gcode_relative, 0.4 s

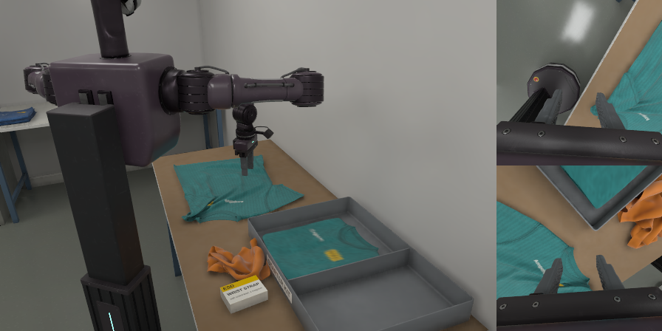R 387 -226 1052, 0 0 -100, -100 -1 0, 50. L 384 244 1073, 0 0 -100, 87 -49 0, 50. Base. Camera -834 -716 1645, 85 34 -40, 35 -94 -5

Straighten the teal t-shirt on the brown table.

T1 G91 G1 X0.1 Y0.3 Z0.1
M100 (base) -9.9 -17.6 2.0
